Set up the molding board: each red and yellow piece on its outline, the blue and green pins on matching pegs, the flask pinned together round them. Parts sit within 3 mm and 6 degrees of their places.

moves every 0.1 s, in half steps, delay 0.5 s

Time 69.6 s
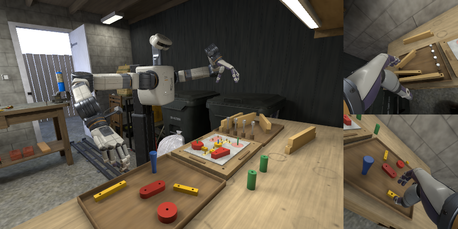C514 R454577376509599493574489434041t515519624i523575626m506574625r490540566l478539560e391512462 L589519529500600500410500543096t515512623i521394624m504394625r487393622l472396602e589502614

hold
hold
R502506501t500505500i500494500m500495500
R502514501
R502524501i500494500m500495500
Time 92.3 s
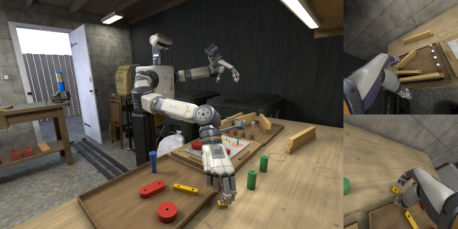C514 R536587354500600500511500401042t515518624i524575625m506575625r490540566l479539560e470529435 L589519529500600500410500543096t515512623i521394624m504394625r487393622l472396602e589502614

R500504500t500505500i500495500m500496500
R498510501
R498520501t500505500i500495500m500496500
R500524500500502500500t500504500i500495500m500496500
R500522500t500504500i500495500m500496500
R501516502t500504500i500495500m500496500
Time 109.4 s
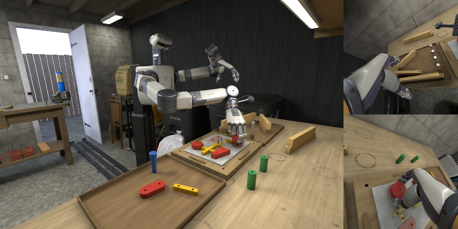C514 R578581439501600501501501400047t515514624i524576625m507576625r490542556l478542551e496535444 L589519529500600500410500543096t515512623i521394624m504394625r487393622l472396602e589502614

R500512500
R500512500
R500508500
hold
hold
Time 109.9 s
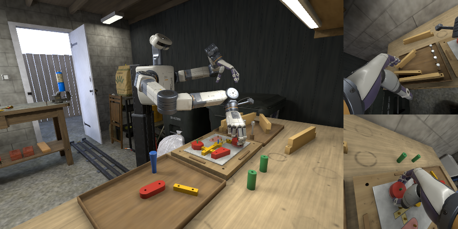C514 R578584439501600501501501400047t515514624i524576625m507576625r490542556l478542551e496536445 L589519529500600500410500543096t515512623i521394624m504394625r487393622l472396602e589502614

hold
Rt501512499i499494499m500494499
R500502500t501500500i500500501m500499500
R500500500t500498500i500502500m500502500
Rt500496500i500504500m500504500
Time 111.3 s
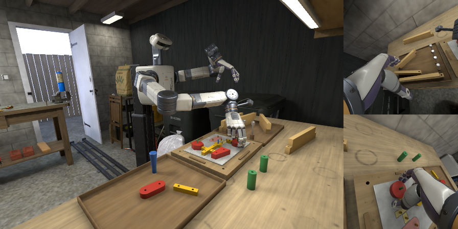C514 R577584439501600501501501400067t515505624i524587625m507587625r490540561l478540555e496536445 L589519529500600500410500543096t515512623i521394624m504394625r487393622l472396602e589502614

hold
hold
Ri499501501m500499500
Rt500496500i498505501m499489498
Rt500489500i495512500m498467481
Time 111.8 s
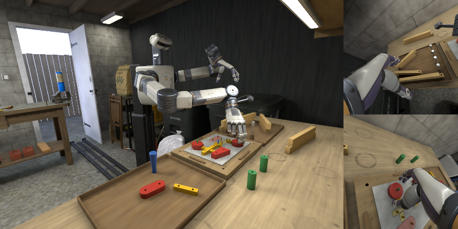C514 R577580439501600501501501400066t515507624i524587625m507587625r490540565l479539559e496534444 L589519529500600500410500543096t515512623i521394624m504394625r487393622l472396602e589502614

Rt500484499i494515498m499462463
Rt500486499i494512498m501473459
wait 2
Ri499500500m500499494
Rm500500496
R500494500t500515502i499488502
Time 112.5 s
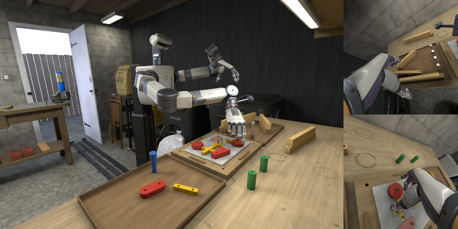C514 R577580439501600501501501400068t515493624i518602625m505549595r490540566l479539559e496534444 L589519529500600500410500543096t515512623i521394624m504394625r487393622l472396602e589502614

R499480498t500517502
R486468487499496502500i500487501
R463464467499490504500t500509500i500489500
R440468445498484509500t500509499i500490499
R426476432497480511500t500510499i500490499
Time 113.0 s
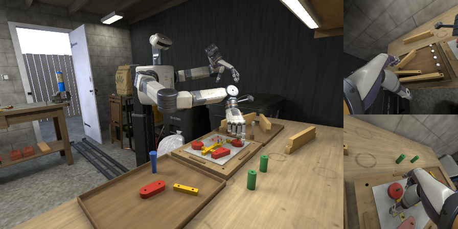C514 R577580439501600501501501400070t515489623i515605624m506543575r490540566l479539559e496534444 L589519529500600500410500543096t515512623i521394624m504394625r487393622l472396602e589502614

R420486425497476511500t500510500i500488500e408474464
R418490426497476511500t500510500i500488500
R418490426495478510500t500509500i500495500
R416492427495478510500t500502500i500495500
R418492426495476510500t500502500
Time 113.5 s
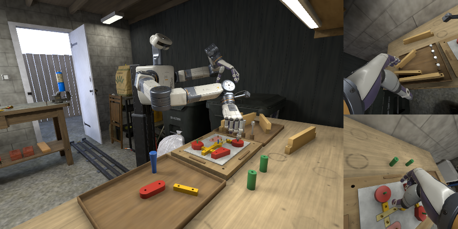C514 R569573432497600499509500400038t515511625i515583625m506543575r490540566l479539559e489531440 L589519529500600500410500543096t515512623i521394624m504394625r487393622l472396602e589502614

R418490426495476512500t500502500m500500499
R418490426495478510500t501511498i501490498m500500497r500500498l500501498
R416490425493478510500t500504499i500496499m500501500r500500501l500501500
R416492425492476509500t500498500i500502500m500500501r500500501l500500501
R416492427492476509500i499505501
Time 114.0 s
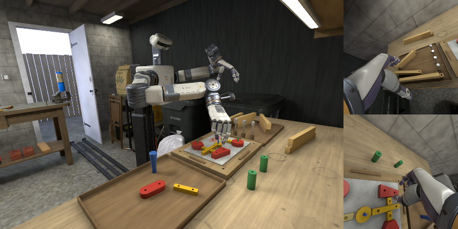C514 R548570412488599493529497404020t515522624i515571625m506543575r490540566l479539559e465525433 L589519529500600500410500543096t515512623i521394624m504394625r487393622l472396602e589502614

R416492427492478509500
R416490427492478509500
R418490426492478507500
R416490427490478507500
R416492427490478507500
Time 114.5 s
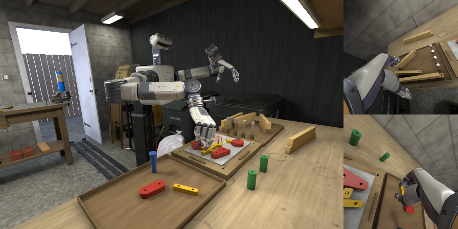C514 R524567391481597484550495414016t515525624i515568625m506543574r490540566l479539560e438519434 L589519529500600500410500543096t515512623i521394624m504394625r487393622l472396602e589502614

R416492427490478507500
R416492425489478505500e458486519
R414490427489476505500e462488519
R414490427489476505500e468492518
R414490427489478505500
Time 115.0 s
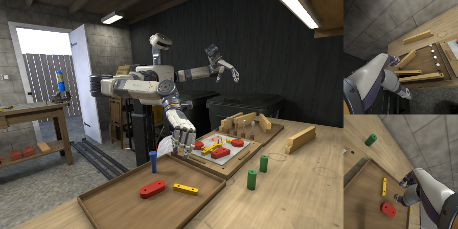C514 R505565374478594473565493424017t515524624i515569625m506543574r490540566l479539560e425514438 L589519529500600500410500543096t515512623i521394624m504394625r487393622l472396602e589502614

R416492427489478505500
R416492427489478505500
R414492425488476503500
R414492425488476503500
R417494428488478503500
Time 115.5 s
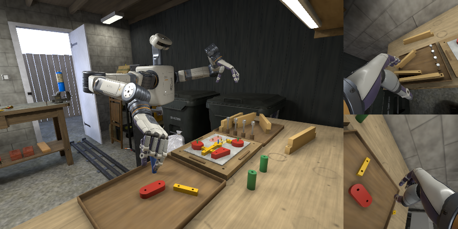C514 R483563354480590460580491440017t515524624i515569625m506543574r490540566l479539560e415510443 L589519529500600500410500543096t515512623i521394624m504394625r487393622l472396602e589502614

R427496434488480503500
R443500448490484501500
R463506465492488500500
R480506483
R492504494
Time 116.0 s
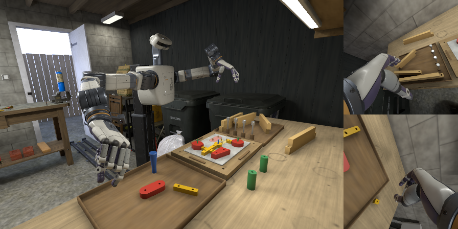C514 R459561333487584448591489459017t515524624i515569625m506543574r490540566l479539560e416512442 L589519529500600500410500543096t515512623i521394624m504394625r487393622l472396602e589502614

hold
hold
hold
hold
R500504500
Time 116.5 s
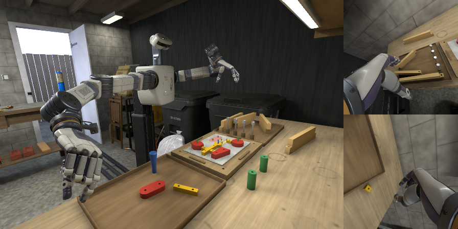C514 R451561325491582443594488468017t515524624i515569625m506543574r490540566l479539560e424514438 L589519529500600500410500543096t515512623i521394624m504394625r487393622l472396602e589502614

R500510500e500510500 L500498500e499504498
R500518500e500520500 Le499508496
R500524500e500528500 Le496510495
R500530500e500530500 Le496512495
R500536500e500536500 Le496514493
R500540500e502540499 Le496516493
R500542500e502542499 Le494518493
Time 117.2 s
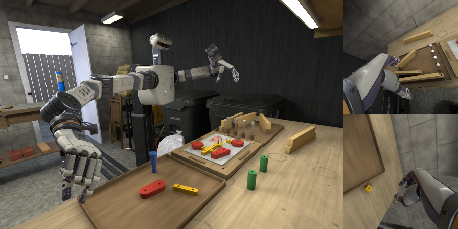C514 R451562325491581443594488467017t515524624i515569625m506543574r490540566l479539560e424515438 L589519529500600500410500543096t515512623i521394624m504394625r487393622l472396602e589502614

R500542500e502542499 Le493518492
R500542500e500544500 Le493518492
R500542500e500544500 Le493518492
R500538500e500542500 Le493518492
R500534500e500536500 Le494514493
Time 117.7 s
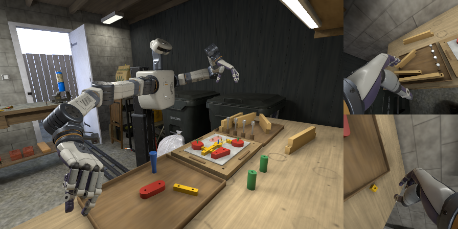C514 R451570325491581443594488467017t515524624i515569625m506543574r490540566l479539560e424523438 L589519529500600500410500543096t515512623i521394624m504394625r487393622l472396602e588505613

R500528500e500528500 Le494512495
R500522500e502522499 L500502500e495510497
R500516500e502516499 Le497508497
R500510500
L500500500
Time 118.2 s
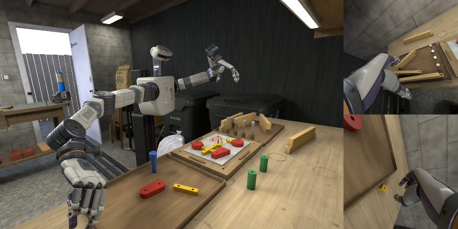C514 R451581325491581443594488467017t515524624i515569625m506543574r490540566l479539560e424534438 L589519529500600500410500543096t515512623i521394624m504394625r487393622l472396602e587510611

hold
hold
R503506503
R504514505
R502526506
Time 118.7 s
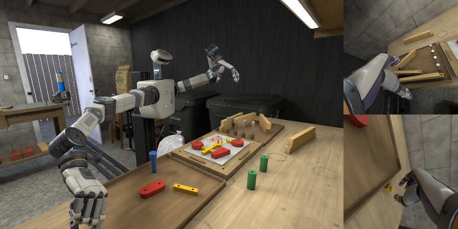C514 R451586325491581443594488467017t515524624i515569625m506543574r490540566l479539560e424540438 L589519529500600500410500543096t515512623i521394624m504394625r487393622l472396602e586512610

R499534504
R499532502
R500524500
R500512500498502501500
hold
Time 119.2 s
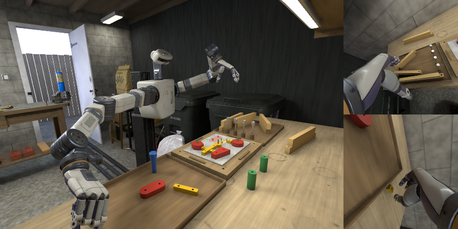C514 R451589326491581443594488467017t515524624i515569625m506543574r490540566l479539560e424539439 L589519529500600500410500543096t515512623i521394624m504394625r487393622l472396602e586512610

R500502500500500500500
hold
Rt501500501
hold
Rt501504500i500496500
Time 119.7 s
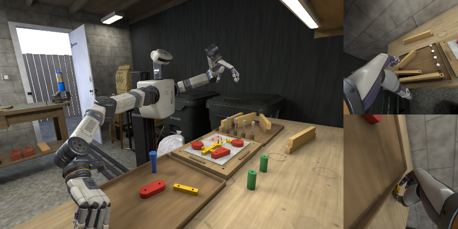C514 R451594326490581442593488467017t514524624i515569625m506543574r490540566l479539560e424540439 L589519529500600500410500543096t515512623i521394624m504394625r487393622l472396602e586512610

R501504498t501506500
Ri500496500
Rt501505500i500496500
Rt501505500i500496500
Rt501505500i500495500
Rt501505500i500495500
Rt502505498i501495498
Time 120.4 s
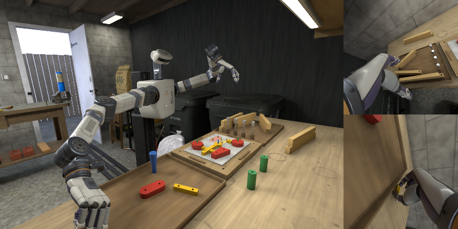C514 R451594326490581442594488467011t514528624i515566625m506543574r490540566l479539560e424540438 L589519529500600500410500543096t515512623i521394624m504394625r487393622l472396602e586512610

Rt503513495i502488495m500500497r500500497l500500498
Rt503519493i503483493l501500497
Rt502512496i501490497m500500497r500500497
Rt502509498i501493498m500500497r500500497l501501497
Rm500500497r500500497
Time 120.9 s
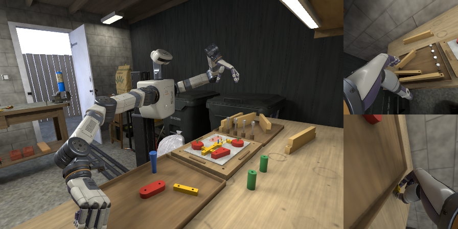C514 R451594326490581442594488467006t513532625i515562626m506543574r490540566l479539560e424540438 L589519529500600500410500543096t515512623i521394624m504394625r487393622l472396602e586512610

Ri501492498m500500497r500500497l500500498
Rm500500497r500500497l500500498
R500500500
R500496500m500500497r500501498l500501498
R500490500e500490500 L500502500e502496501
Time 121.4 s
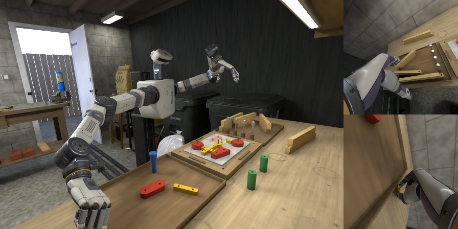C514 R451594326490581442594488467004t514533624i515561625m506543570r490540562l479539556e424540438 L589519529500600500410500543096t515512623i521394624m504394625r487393622l472396602e586512610

R500482500e502482499 Le504494505
R500476500m500501498r499501499l500501499e502474499 Le506490507
R500470500e502470499 Le506488507
R500464500e500464500 Le506486507
R500460500r500501499e500460500 Le507484508
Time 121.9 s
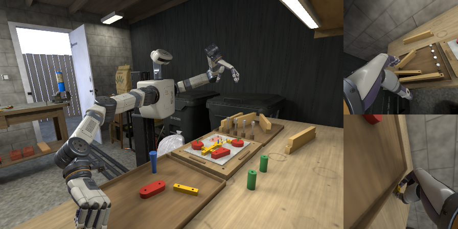C514 R451594326490581442594488467005t514533624i515561625m507544565r490541558l479540553e424540438 L589519529500600500410500543096t515512623i521394624m504394625r487393622l472396602e586512610

R500458500e500458500 Le507484508
R500458500e500456500 Le507482508
R500458500e500456500 Le507482508
R500460500e500458500 Le506482507
R500462500e500460500 Le504484507
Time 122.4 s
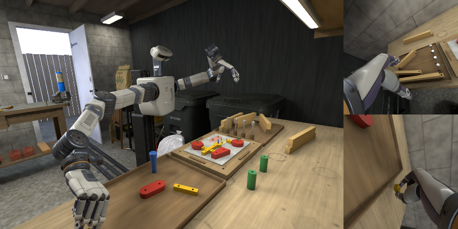C514 R451586326490581442594488467005t514533624i515561625m507545563r490542557l478542552e424531438 L589519529500600500410500543096t515512623i521394624m504394625r487393622l472396602e587509611

R500466500e500464500 Le504484505
R500470500e500470500 L500500500e504486505
R500476500e500478500 L500498500e501490504
R500484500e500484500 Le501492502
R500492500
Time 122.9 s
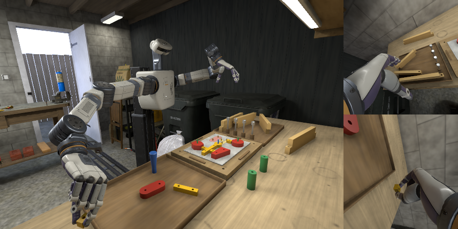C514 R451576326490581442594488467005t514533624i515561625m507545563r490542556l478542551e424523438 L589520529500600500410500543096t515512623i521394624m504394625r487393622l472396602e589505613

hold
hold
hold
R512500513500496500500
R525500528500492500500
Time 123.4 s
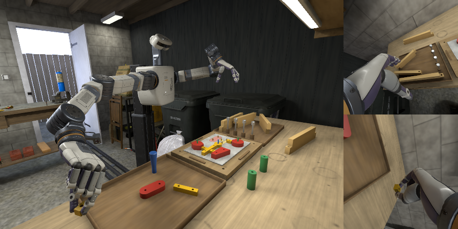C514 R451569326490581442594488467005t514533624i515561625m507545563r490542556l478542551e424515438 L589519529500600500410500543096t515512623i521394624m504394625r487393622l472396602e589502614

R542502550500488500500
R555502567500484500500
R565502579500480500500
R570502582500478500500
R570504584502478499500t500511496i502489496r500501499
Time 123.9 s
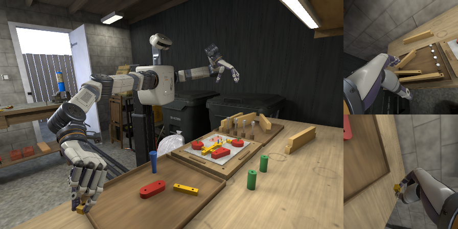C514 R453569328491581442594488468005t514533624i515561625m507545563r490542556l478542551e423515439 L589519529500600500410500543096t515512623i521394624m504394625r487393622l472396602e589502614

R572506583502478499500t500509497i501491497l500500499e472494519
R572506583502478499500t501511497i502489497e478494517
R572504581502478499500t501509498i501492498
R570504582502478499500t501510497i501490497
R572502583500478500500t501509497i501491497
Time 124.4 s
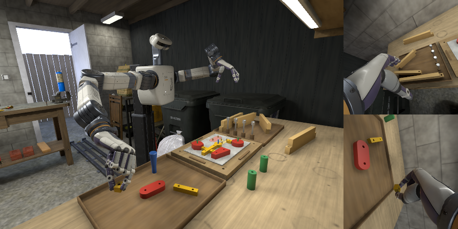C514 R468570345500581441598488483005t514533624i515561625m507545563r490542556l478542551e411510445 L589519529500600500410500543096t515512623i521394624m504394625r487393622l472396602e589502614

R572504583500478500500
R572504581502478499500
R572504581502478499500
R572504581500478500500
R572504583500478500500
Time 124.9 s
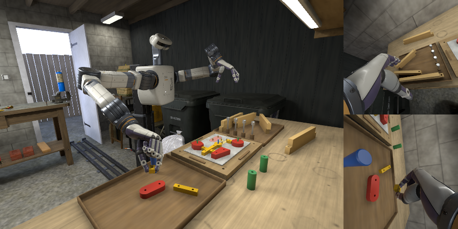C514 R487571367511581443599488502005t514533624i515561625m507545563r490543555l478542550e406507449 L589519529500600500410500543096t515512623i521394624m504394625r487393622l472396602e589502614

R572504583502478499500
R572504583502478499500
R572504581500478500500
R572504581500478500500
R572504583502478499500
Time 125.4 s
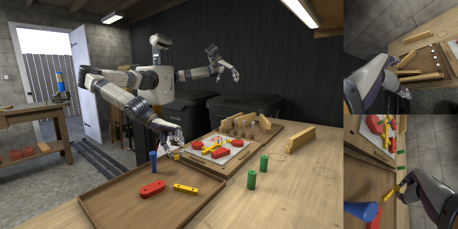C514 R505572388521581446597489521005t514533624i515561625m507545563r490543555l478542550e408505448 L589519529500600500410500543096t515512623i521394624m504394625r487393622l472396602e589502614

R573504585502478499500
R572504581500480500500
R572504581500478500500
R572504581502478499500
R572504581502478499500
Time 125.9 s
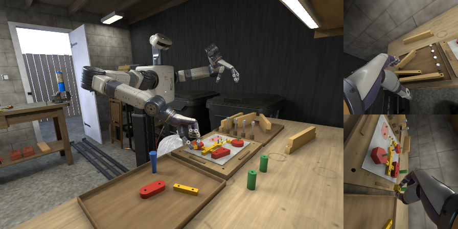C514 R524573409531581451591488539005t514533624i515561625m507545563r490543555l478542550e413506444 L589519529500600500410500543096t515512623i521394624m504394625r487393622l472396602e589502614

R572504581500478500500
R572504583499478498500
R572506581499480498500
R566516575500482500500
R553524562500484500500
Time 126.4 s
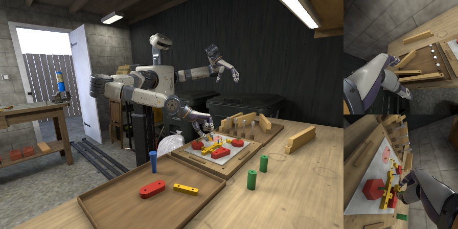C514 R544574432541582459581488557005t514533624i515561625m507545563r490543555l478542550e427517437 L589519529500600500410500543096t515512623i521394624m504394625r487393622l472396602e589502614

R532530537500490500500
R511530516
R501520502
hold
hold
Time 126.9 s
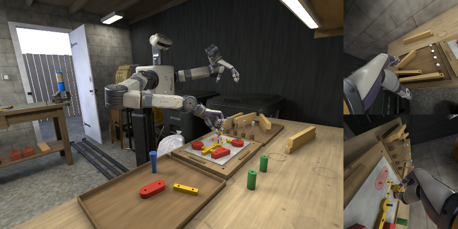C514 R560577450547582466571488569005t514533624i515561625m507545563r490543555l478542550e441526434 L589519529500600500410500543096t515512623i521394624m504394625r487393622l472396602e589502614

hold
R500502500
R498504501
R498506501500502500500
R500508500
R500510500
R500512500t502509498
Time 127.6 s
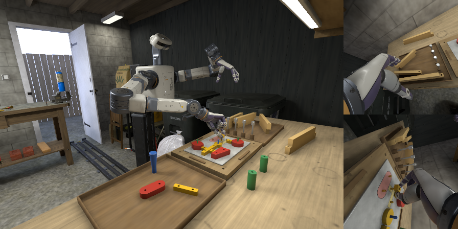C514 R563581454548582467569488571005t514533624i515561625m507545563r490543555l478542550e446531434 L589519529500600500410500543096t515512623i521394624m504394625r487393622l472396602e589502614

R500510500
R500510500
R500510500
R500512500
R500508500
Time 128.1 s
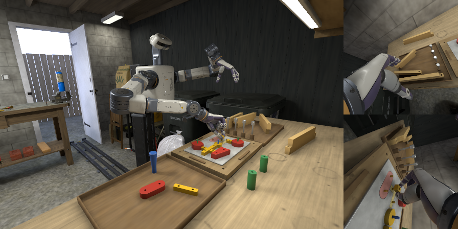C514 R563583454548582467570488571005t514533624i515561625m507545563r490543555l478542550e446531435 L589519529500600500410500543096t515512623i521394624m504394625r487393622l472396602e589502614

hold
Rt503511497i502489497
Rt503513496i502487496
Rt503516495i502485495
Rt503513496i502488496
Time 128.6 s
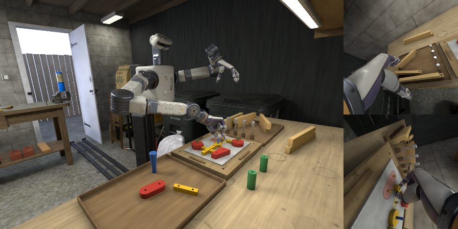C514 R563586454548581467570488571005t514532624i515561625m507545563r490543555l478542550e446532435 L589519529500600500410500543096t515512623i521394624m504394625r487393622l472396602e589502614

Rt501504499i501496499
R500500500t500499500i500501500
Rt500496500i500503500
R501498498t501495500i500505500
R499494498t501492500i499507500m500501503r500498504l501499503
R500488500t502493500i500505500m500499504r500499503l500499503
R500476500t501497500m500500506r500498506l501498506
R500466500m500500506r500499504l500499503
R500466500t500501500i499500500m500500506
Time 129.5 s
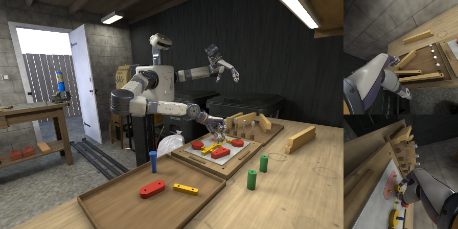C514 R563586454548582467570488571008t513531624i516563625m507545563r490543555l478542550e446532435 L589519529500600500410500543096t515512623i521394624m504394625r487393622l472396602e589502614

R500478500m500499504r500500502l500500502
R500490500r500500502
Ri500499500m500500501r500500502
Rr500500502l501500502
Rr500500502
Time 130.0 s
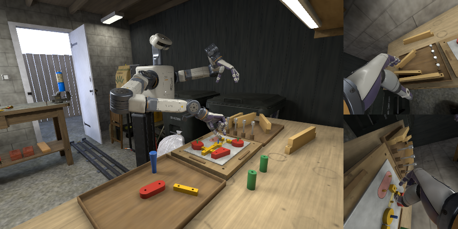C514 R563581454548581467570488571018t515524624i516569625m507544571r490541562l478539556e446531434 L589519529500600500410500543096t515512623i521394624m504394625r487393622l472396602e589502614

hold
Rt500499501i500502501m499500502
Rt500491502i501511502m499501512
Rt500479502i503522502m498513534
Rt500470499i506529499m498544546
Rt501473497i506524496m500557535
Ri506513497m502539514
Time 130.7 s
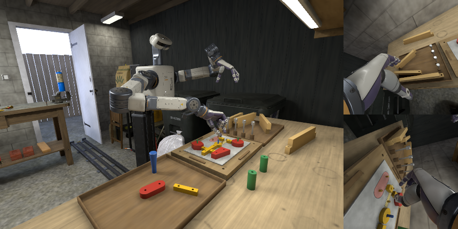C514 R563579454548582467570488571017t515525624i515569625m507544574r490541566l479539559e445530434 L589519529500600500410500543096t515512623i521394624m504394625r487393622l472396602e589502614

Ri503506498m502523501
hold
hold
R500486500t500511501i500489500m500488500
R499474496500504500500t500516501m500488500
